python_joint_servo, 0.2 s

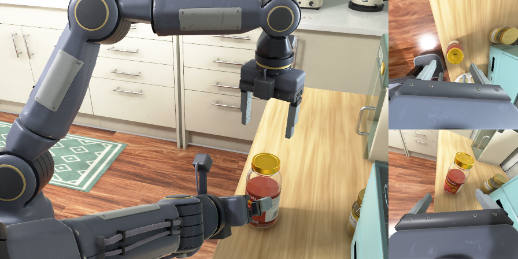R joints -26 60 24 84 24 6 86, 474 303 125, 22 83 -51, 93 -3 36, 110. L joints 19 25 10 59 -24 92 -118, 503 419 245, 0 0 -100, 96 -27 0, 84. Torso joints 494. Camera 578 -275 665, -27 80 -53, 95 31 -1
right.servo_j([-0.451, 1.045, 0.423, 1.459, 0.423, 0.101, 1.509])
right.gripper.move(0.110)
left.servo_j([0.332, 0.439, 0.170, 1.024, -0.420, 1.612, -2.054])
left.gripper.move(0.084)
torso.move(0.494)

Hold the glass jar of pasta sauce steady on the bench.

right.servo_j([-0.264, 1.247, 0.725, 1.465, 0.401, -0.131, 1.449])
left.servo_j([0.351, 0.464, 0.212, 1.013, -0.443, 1.607, -2.307])
